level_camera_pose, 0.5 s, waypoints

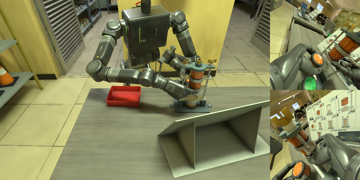R 237 510 648, 82 42 40, 44 0 -90, 36, tips 18 12 125, 16 81 125, 6 45 63, -10 42 56, -22 42 51. L 260 539 739, -7 37 -93, -100 0 8, 52, tips 14 -13 124, 24 -79 125, 6 -80 125, -10 -42 56, -22 -42 51. Base. Camera 638, -4 61 79, 100 7 0
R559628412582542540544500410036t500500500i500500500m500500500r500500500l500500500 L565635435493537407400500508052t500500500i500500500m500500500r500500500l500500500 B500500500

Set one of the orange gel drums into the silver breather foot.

R560628412582542540544500410021t505543487i504456486 L564635419492536407400498508037t502482498i499510499m500508498r500501500l501501501
